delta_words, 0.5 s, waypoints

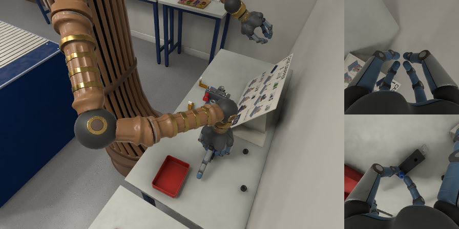R 182 804 441, 0 100 0, 87 0 -50, 24, tips 0 -22 179, 146 0 158, 0 22 179, -145 0 158. L 531 607 1054, 79 60 -8, 32 -29 90, 19, tips 0 19 179, 20 0 179, 0 -19 179, -19 0 179. Base. Camera 845, 0 78 63, 100 0 0

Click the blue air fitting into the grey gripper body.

R right 0 ccw 1 close 24t500509500i500500501m500492500 L right 0t500501500i500501500m500500500r500500500 B500500500
